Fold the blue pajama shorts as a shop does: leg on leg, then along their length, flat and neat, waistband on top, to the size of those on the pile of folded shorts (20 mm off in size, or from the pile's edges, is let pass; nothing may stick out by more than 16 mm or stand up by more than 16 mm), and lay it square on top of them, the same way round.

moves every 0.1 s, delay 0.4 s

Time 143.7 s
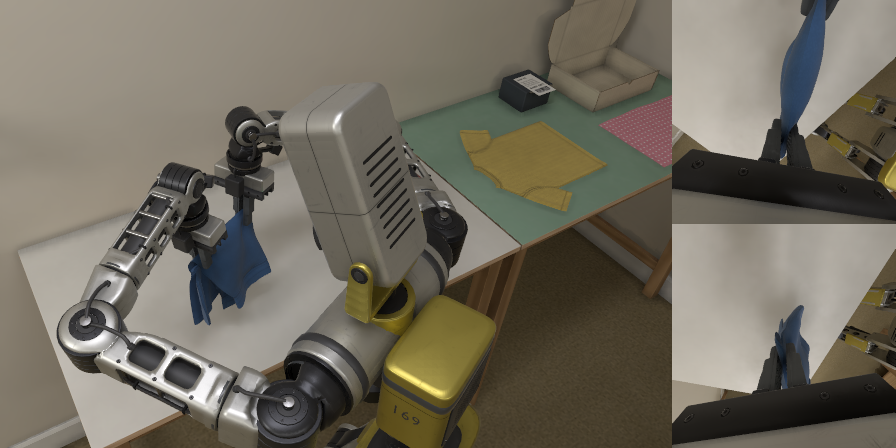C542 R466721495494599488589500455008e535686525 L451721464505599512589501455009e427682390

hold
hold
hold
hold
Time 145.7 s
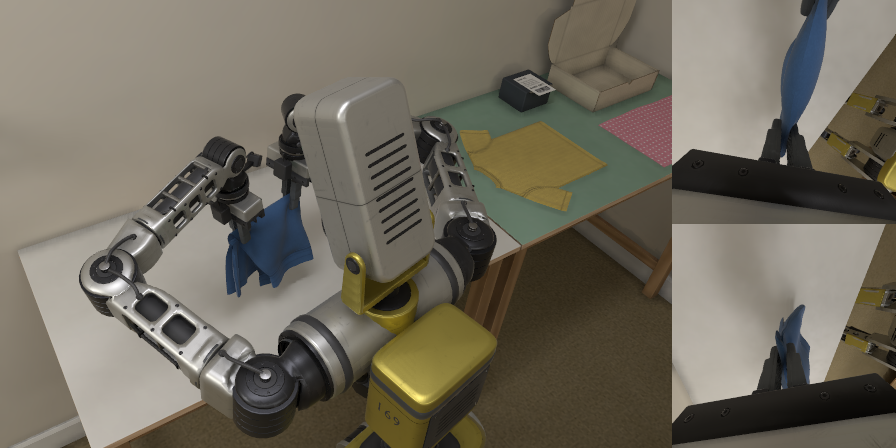C542 R490721508491599490577500436008e566686521 L468721482508599510577501436009e428682418

B500500426
B500500424
R501499500 B500500422
B500500419
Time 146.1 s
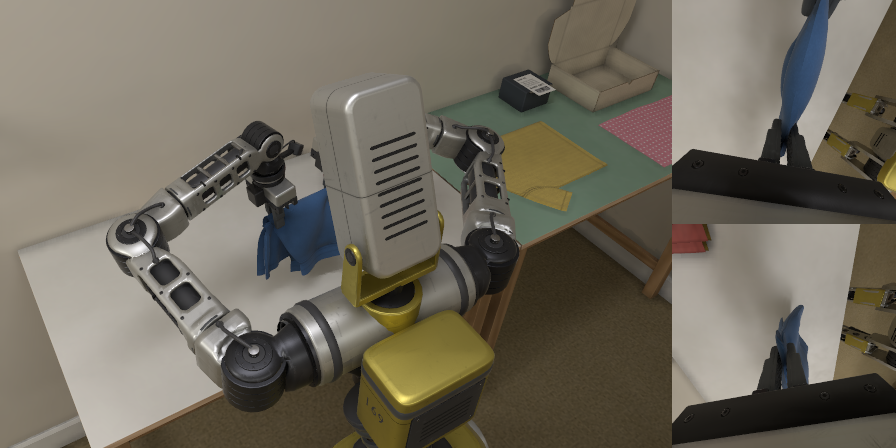C542 R514721516490599492561500421008e589686513 L487721495510599508561501421009e433682439

B500500418
B500500417
L500499500 B500500416
B500500415
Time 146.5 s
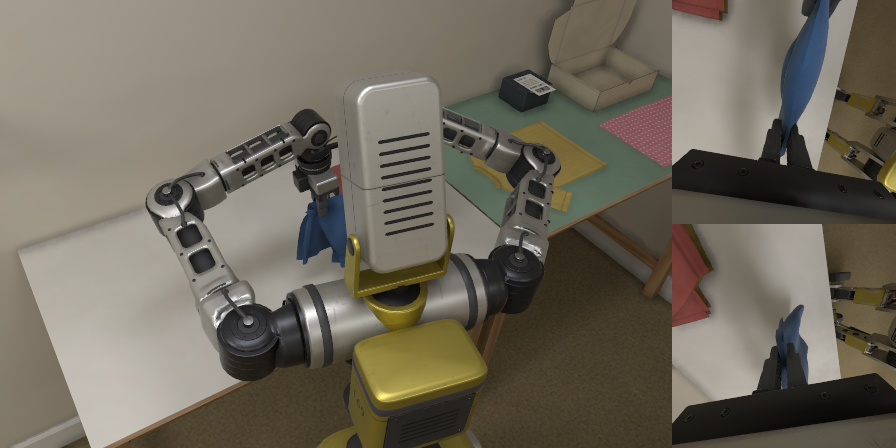C542 R538721518488599495544500410008e614686498 L507721503511599506544501410009e445682462

B500500415
B500500416
B500500416
B500500417
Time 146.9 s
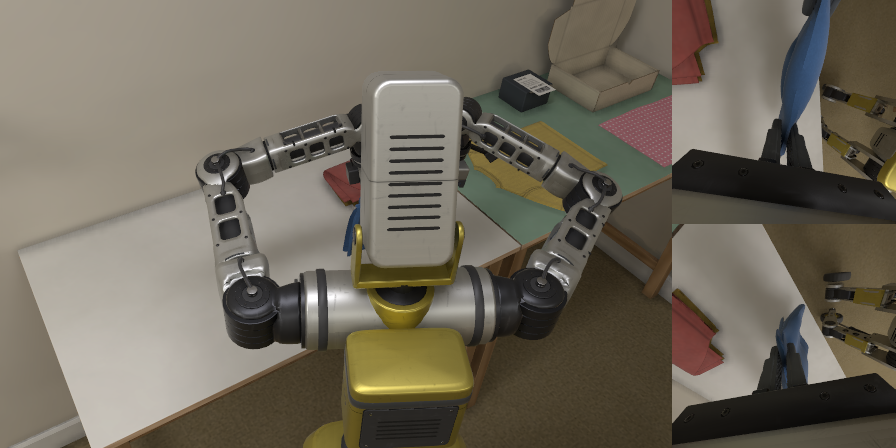C542 R568721514487599498520500402008e636686475 L534721508512599503520501402009e464682484

B500500418
B500500420
B500500421
B500500424
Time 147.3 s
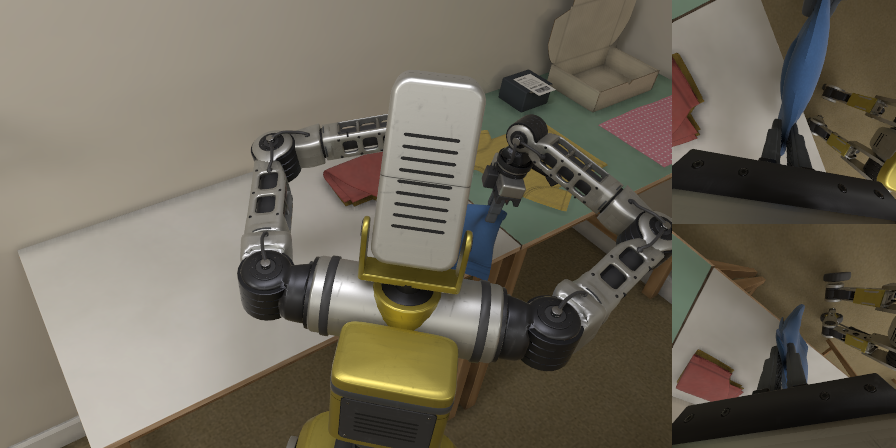C542 R599721500487599502491500400008e652686447 L565721504513599500490501400009e488682500

B500500426
L499500500 B500500429
B500500432
B500500436
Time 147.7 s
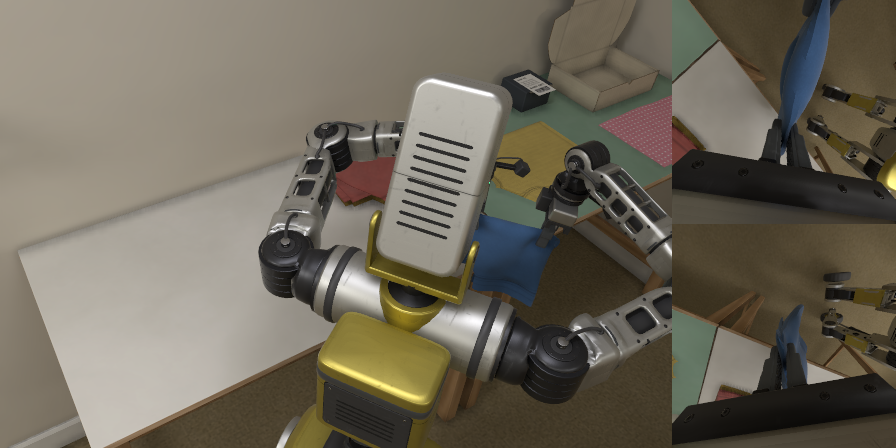C542 R622721482488599505466500406008e660686417 L590721494512599496466501406009e514682509

B500500440
R500500501 B500500444
B500500448
B500500452
